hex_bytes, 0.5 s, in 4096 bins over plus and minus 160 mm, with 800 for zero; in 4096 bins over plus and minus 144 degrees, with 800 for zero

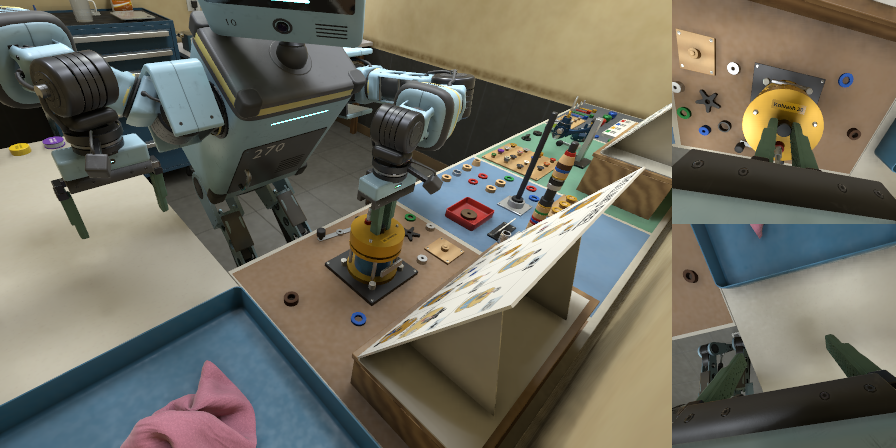R -319 367 475, 0 100 0, -75 0 -66, 110. L 119 446 586, 0 100 0, -76 0 -65, 19. Base. Camera 577, 4 61 79, 100 -6 0

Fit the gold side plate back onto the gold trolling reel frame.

8008008008008008000008027FF84F800800800E9B800800800
